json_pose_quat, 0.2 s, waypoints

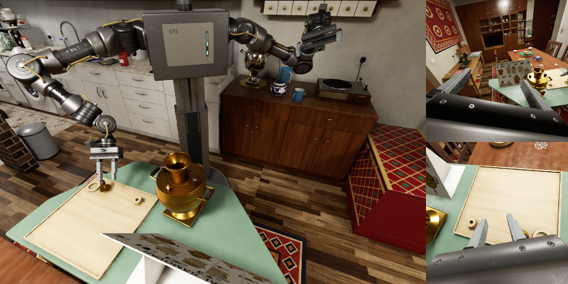R 458 -402 130, 63 -11 -77, -16 -99 0, 42. L 442 394 559, 80 -58 -15, -59 -72 -37, 110. Base. Camera 1079 -100 713, -78 16 -60, 21 98 -1
{"right": {"position": [0.458, -0.402, 0.130], "rotation": [0.030, 0.937, -0.076, 0.341], "gripper": 0.042}, "left": {"position": [0.442, 0.394, 0.559], "rotation": [0.077, 0.664, -0.366, 0.647], "gripper": 0.110}, "base": [0.000, 0.000, 0.000]}

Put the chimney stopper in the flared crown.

{"right": {"position": [0.461, -0.400, 0.129], "rotation": [0.030, 0.937, -0.076, 0.340]}, "left": {"position": [0.446, 0.397, 0.557], "rotation": [0.078, 0.665, -0.365, 0.647]}, "base": [-0.042, 0.001, -0.065]}
